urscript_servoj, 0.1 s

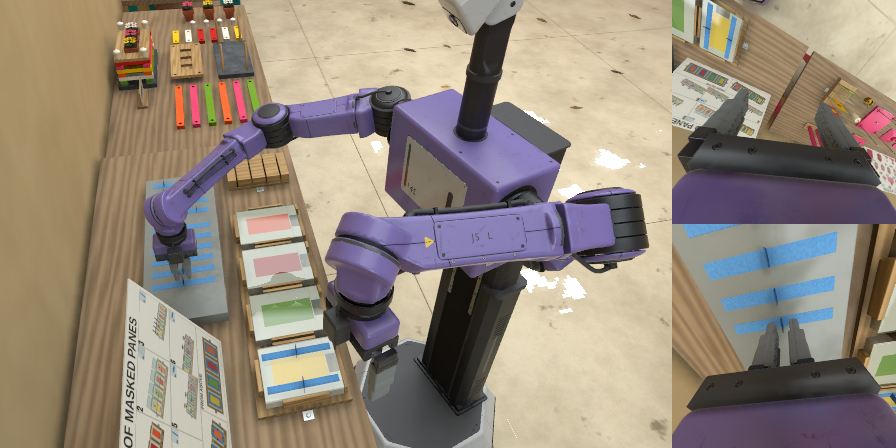R joints 77 37 91 60 -66 -95 -21, 623 -294 39, -1 1 -100, -96 28 1, 18. L joints 155 35 30 76 -3 -117 54, 521 334 423, 0 0 -100, 0 100 0, 94. Torso joints 806. Base. Camera 765 673 1054, -38 -63 -68, -87 49 2
servoj([1.3489, 0.6536, 1.5877, 1.0558, -1.1593, -1.6595, -0.3746]) # right
rq_move(207) # right
servoj([2.7131, 0.6154, 0.5285, 1.3254, -0.0456, -2.0389, 0.9466]) # left
rq_move(0) # left
set_torso([0.806])
set_base([0.000, 0.000, 0.0000])

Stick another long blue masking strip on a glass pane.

servoj([1.3503, 0.6467, 1.5860, 1.0416, -1.1664, -1.6518, -0.3843]) # right
servoj([2.7133, 0.6153, 0.5283, 1.3254, -0.0446, -2.0399, 0.9471]) # left
set_base([0.000, 0.000, -0.0001])
